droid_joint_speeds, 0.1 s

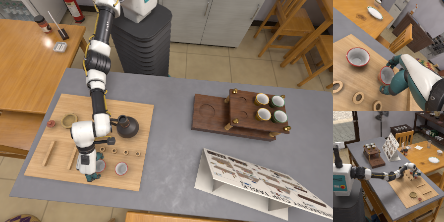R joints 33 58 44 30 -57 27, 390 -801 48, 0 0 -100, 50 -87 0, 65, tips 15 7 124, 24 87 126, 6 87 125, -10 40 66, -21 39 60. Torso joints 348. Base. Camera 652 -677 791, -22 34 -91, 81 58 3

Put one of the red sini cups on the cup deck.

[0.00, 0.00, 0.00, 0.00, 0.00, 0.00, 0.40, 0.000, 0.059, 0.000, 0.000, -0.028, -0.010, 0.000, -0.052, 0.000, 0.000, 0.000, 0.000, 0.000, 0.000, 0.000, 0.000, 0.000, 0.000, 0.00]
